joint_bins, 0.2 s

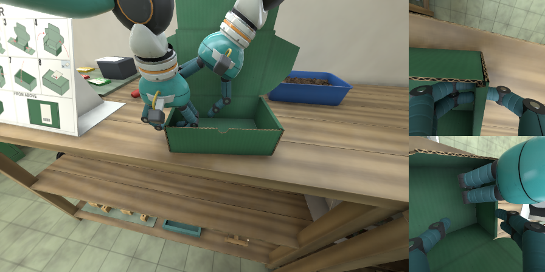R joints 88 36 -82 82 103 -50 -35, 502 53 84, 1 51 -86, -2 86 51, 76, tips 0 -52 145, 12 37 148, -12 47 147. L joints 79 45 -80 105 64 -77 -7, 457 98 29, 21 2 -98, -4 100 2, 7, tips 0 14 127, 12 -11 130, -12 -11 131. Torso joints 478. Base. Head 4 40. Camera 193 6 240, 76 5 -65, 7 -100 0

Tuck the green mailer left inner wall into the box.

130 129 129 129 130 125 129 165 128 128 128 128 136 128 128 128 128 128 127 128 127 128 128 128 11 128 128 128 128 128 128 128 128 128 128 128 128 128 128 128
